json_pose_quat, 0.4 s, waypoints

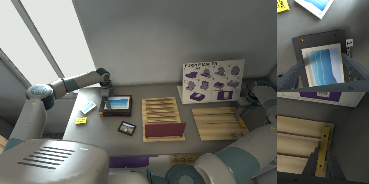R 485 -820 36, 0 -1 -100, -11 -99 0, 26. L 716 26 74, 0 0 -100, 99 -16 0, 114. Base. Camera 19 -142 907, 67 -3 -74, -12 -99 -6
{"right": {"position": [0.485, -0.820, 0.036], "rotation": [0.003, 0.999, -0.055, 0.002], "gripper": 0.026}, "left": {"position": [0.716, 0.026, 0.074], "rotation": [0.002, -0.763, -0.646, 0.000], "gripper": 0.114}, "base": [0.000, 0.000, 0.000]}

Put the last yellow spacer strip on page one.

{"right": {"position": [0.485, -0.821, 0.027], "rotation": [-0.002, 0.999, -0.054, 0.003]}, "left": {"position": [0.716, 0.027, 0.058], "rotation": [-0.001, -0.764, -0.645, 0.003], "gripper": 0.101}}
